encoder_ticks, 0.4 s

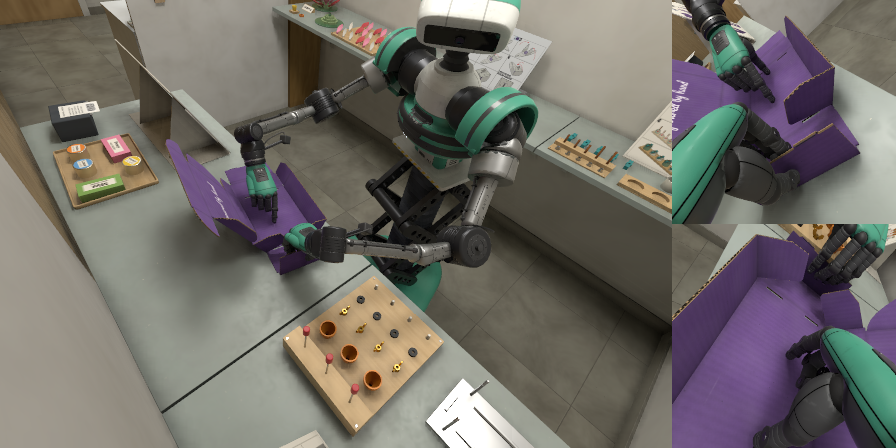R joints 59 18 -43 68 75 -81 -60, 562 -42 835, 1 0 -100, 0 100 0, 61, tips 15 -5 124, 15 98 125, 6 43 74, -10 40 66, -22 39 59. L joints 48 35 -28 81 86 -86 -64, 535 177 865, 1 -12 -99, -8 99 -12, 6, tips 15 -34 125, 21 -53 126, 4 -56 125, -13 -57 122, -28 -58 110. Torso joints 236. Base. Camera 779 671 1574, -37 -57 -73, -89 45 11
2714,2250,1561,2821,2897,1126,1366,61,15,-5,124,15,98,125,6,43,74,-10,40,66,-22,39,59,2591,2451,1730,2964,3026,1067,1317,6,15,-34,125,21,-53,126,4,-56,125,-13,-57,122,-28,-58,110,236,0,0,2048

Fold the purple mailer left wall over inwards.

2706,2246,1559,2807,2895,1136,1354,46,16,8,126,16,94,127,6,43,74,-10,40,65,-21,39,59,2617,2446,1700,2956,2993,1047,1323,0,17,-53,119,20,-40,122,4,-50,123,-13,-47,122,-27,-49,109,236,0,0,2048
